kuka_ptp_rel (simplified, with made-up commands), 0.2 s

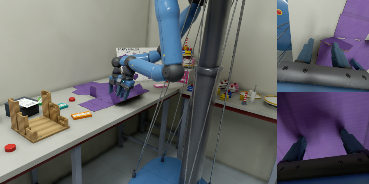R joints -29 20 58 0 -78 -58, 481 12 15, 0 0 -100, -100 5 0, 88. L joints -18 -25 117 -4 -77 -74, 323 152 81, 26 -1 -96, 96 -4 26, 46. Torso joints 762. Camera -442 1144 559, 51 -79 -34, -82 -56 6

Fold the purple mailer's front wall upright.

R: PTP_REL {A1 -0.02, A2 0.11, A3 -0.19, A4 -0.01, A5 0.06, A6 0.02}
R: GRIP(88.2)
L: PTP_REL {A1 0.78, A2 2.38, A3 -1.77, A4 -0.69, A5 1.24, A6 -0.75}
L: GRIP(46.8)
